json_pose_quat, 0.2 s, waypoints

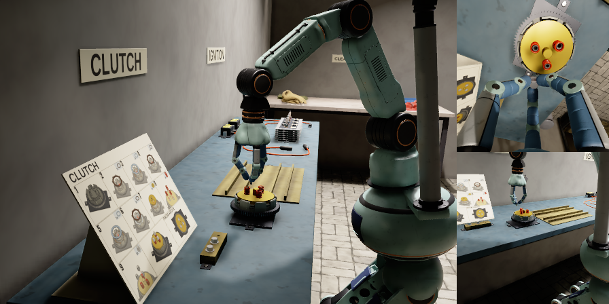R 380 259 128, 0 0 -100, -99 15 0, 10, tips 0 -12 146, 13 7 146, -11 6 146. Base. Camera 290 1419 476, 13 -96 -24, -99 -14 3
{"arm": {"position": [0.380, 0.259, 0.128], "rotation": [0.001, 0.651, -0.759, -0.002], "gripper": 0.010, "thumb": [0.000, -0.012, 0.146], "index": [0.013, 0.007, 0.146], "middle": [-0.011, 0.006, 0.146]}, "base": [0.000, 0.000, 0.000]}

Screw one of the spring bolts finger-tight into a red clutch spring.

{"arm": {"position": [0.370, 0.230, 0.131], "rotation": [0.001, 0.711, -0.703, -0.002], "gripper": 0.000, "thumb": [0.000, -0.008, 0.144], "index": [0.010, 0.005, 0.144], "middle": [-0.007, 0.003, 0.144]}}
